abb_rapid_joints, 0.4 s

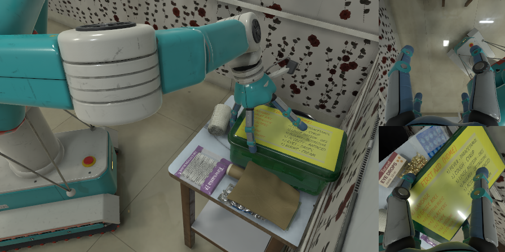R joints 114 61 -98 89 -102 73 7, 658 -298 576, 31 -26 -91, -65 -76 -1, 126, tips 0 -69 124, 82 0 119, 0 71 123, -78 0 121. L joints 132 63 -65 112 -56 103 -5, 408 147 813, 0 -1 -100, 0 -100 1, 126, tips 0 73 123, 73 0 123, 0 -73 123, -73 0 123. Torso joints 69. Camera 423 -684 1027, 12 67 -73, 98 -19 -2
T_ROB_R: MoveAbsJ [114.4,61.0,-98.5,88.8,-101.8,72.7,6.8], vmax, fine, tool0;
T_ROB_R: g_MoveTo 126.1;
T_ROB_R: Set_thumb [0.0,-69.0,123.5];
T_ROB_R: Set_index [82.2,0.0,119.3];
T_ROB_R: Set_middle [0.0,71.1,122.7];
T_ROB_R: Set_ring [-77.5,0.0,121.1];
T_ROB_L: MoveAbsJ [131.9,63.4,-65.5,112.2,-56.2,102.7,-5.2], vmax, fine, tool0;
T_ROB_L: g_MoveTo 126.1;
T_ROB_L: Set_thumb [0.0,72.7,123.1];
T_ROB_L: Set_index [72.8,0.0,123.1];
T_ROB_L: Set_middle [0.0,-72.8,123.1];
T_ROB_L: Set_ring [-72.8,0.0,123.1];
Set_torso [68.6];

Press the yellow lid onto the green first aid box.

T_ROB_R: MoveAbsJ [112.0,60.4,-96.8,83.6,-95.3,71.6,-0.3], vmax, fine, tool0;
T_ROB_R: g_MoveTo 112.4;
T_ROB_R: Set_thumb [0.0,-53.5,127.4];
T_ROB_R: Set_index [84.2,0.0,118.2];
T_ROB_R: Set_middle [0.0,45.9,127.8];
T_ROB_R: Set_ring [-75.9,0.0,121.3];
T_ROB_L: MoveAbsJ [132.0,63.1,-65.5,111.8,-56.2,102.9,-5.4], vmax, fine, tool0;
Set_torso [67.7];
